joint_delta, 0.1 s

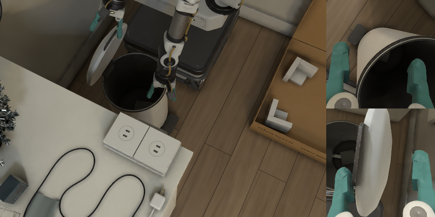R joints -20 -14 6 137 145 -33 26, 393 -86 607, 56 -10 -82, 33 -88 33, 72. L joints -9 27 1 128 -53 7 -94, 438 128 407, 35 2 -94, 39 -91 12, 72. Torso joints 186. Camera 849 380 1546, -30 -18 -93, -46 89 -2

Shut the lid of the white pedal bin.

L559480462522468444468500
